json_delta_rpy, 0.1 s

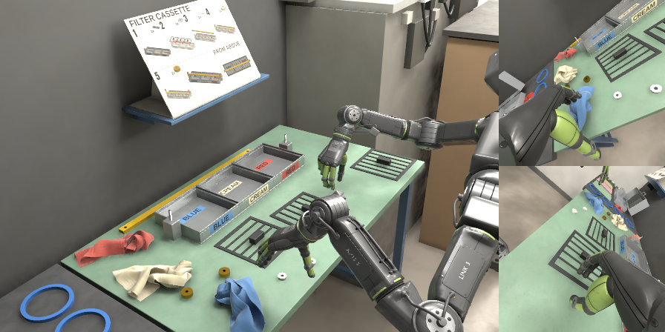R 518 -102 68, 0 -1 -100, 14 99 -1, 42, tips 15 18 124, 24 75 125, 7 76 125, -10 40 66, -21 39 59. L 424 411 131, 0 0 -100, -100 0 0, 96, tips 15 12 123, 21 -106 124, 4 -106 125, -13 -107 122, -28 -104 102. Base. Camera -14 1237 915, 48 -74 -48, -85 -52 -5

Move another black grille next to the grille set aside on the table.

{"right": {"position": {"x": 4.6, "y": 18.2, "z": -0.1}}}
